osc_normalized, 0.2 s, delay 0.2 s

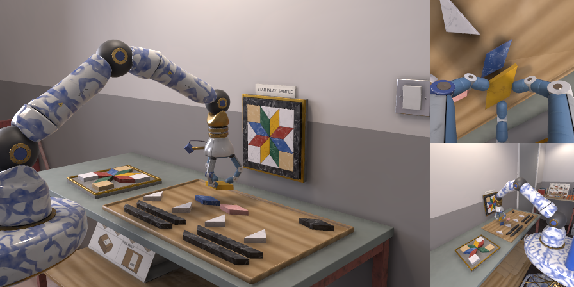R 614 -118 60, 0 -1 -100, 95 31 0, 39, tips 0 -31 133, 22 13 132, -22 12 132. Base. Camera -325 -1110 491, 67 71 -22, 73 -69 -2

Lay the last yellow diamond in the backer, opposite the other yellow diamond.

[-0.103, 0.288, 0.000, -0.001, -0.002, 0.128, 0.66, 0.000, 0.000, 0.000, 0.000, 0.000, 0.000, 0.000, 0.000, 0.000, 0.000, 0.000, 0.000]
